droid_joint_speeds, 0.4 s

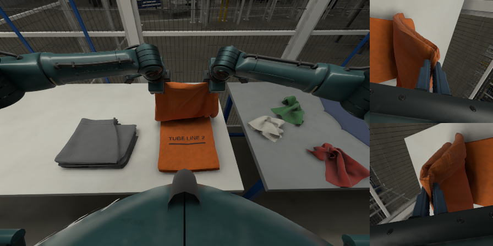R joints 87 31 -90 94 49 -70 -21, 619 -106 1092, 66 2 -75, -75 -1 -67, 8. L joints 93 28 -96 96 52 -73 -13, 602 94 1102, 66 2 -75, 75 2 66, 7. Torso joints 495. Base. Head 0 48. Camera 108 0 1421, 67 0 -74, 0 -100 0

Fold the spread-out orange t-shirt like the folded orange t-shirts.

[0.12, -0.17, 0.11, -0.45, 0.30, -0.01, -0.37, 0.94, 0.10, -0.14, 0.11, -0.44, 0.29, 0.02, -0.38, 0.96, 0.004, 0.000, 0.000, 0.000, 0.00, 0.00]
